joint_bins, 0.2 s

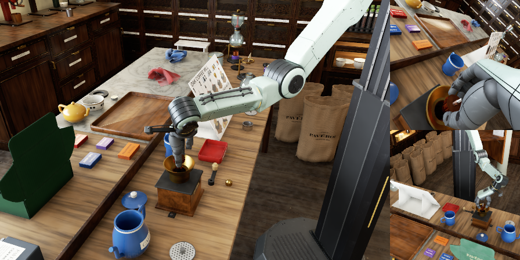R joints -17 39 53 -34 -108 111, 679 57 186, 0 0 -100, -18 -98 0, 33, tips 20 29 149, 31 80 150, 8 81 150, -13 48 79. Torso joints 837. Base. Camera 821 919 817, -19 -83 -52, -97 22 0

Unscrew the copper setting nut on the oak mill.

128 125 133 126 129 121 36 128 134 126 128 125 127 128 125 127 128 128 127 128 128 128 128
